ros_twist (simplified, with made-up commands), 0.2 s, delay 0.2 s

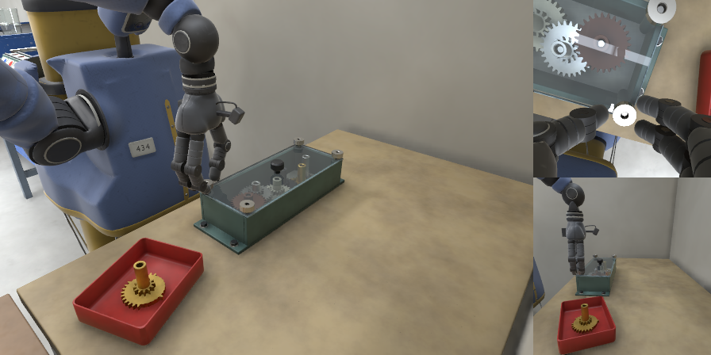R 478 -98 926, 0 -1 -100, 24 -97 1, 30, tips 0 -27 177, 15 26 178, -15 26 178. Base. Camera 1000 -501 1283, -58 65 -48, 74 67 0

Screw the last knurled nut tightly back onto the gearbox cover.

twist: {linear: {x: -0.003, y: -0.004, z: -0.001}, angular: {x: 0.01, y: 0.00, z: 1.79}}
gripper: {position: 0.017}
thumb: {thumb_x: 0.000, thumb_y: 0.013, thumb_z: 0.000}
index: {index_x: 0.000, index_y: -0.015, index_z: 0.000}
middle: {middle_x: 0.000, middle_y: -0.025, middle_z: 0.000}
cmd_vel: {linear: {x: 0.000, y: 0.000}, angular: {z: 0.00}}
